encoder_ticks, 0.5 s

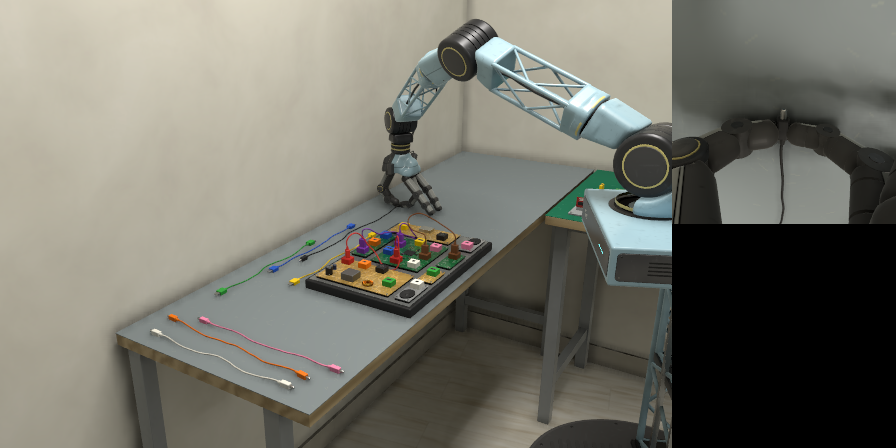R joints 30 63 -28 71 31 53 142, 647 -589 5, 0 0 -100, -90 43 0, 6, tips 0 -17 158, 30 119 161, 0 13 160, -30 126 156. Torso joints 497. Base. Camera 443 1474 739, 18 -92 -36, -98 -19 -3
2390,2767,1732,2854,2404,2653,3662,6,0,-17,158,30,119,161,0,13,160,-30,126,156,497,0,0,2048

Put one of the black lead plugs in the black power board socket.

2353,2680,1754,2960,2365,2623,3537,0,0,-14,156,30,121,161,0,7,158,-30,126,156,497,0,0,2048
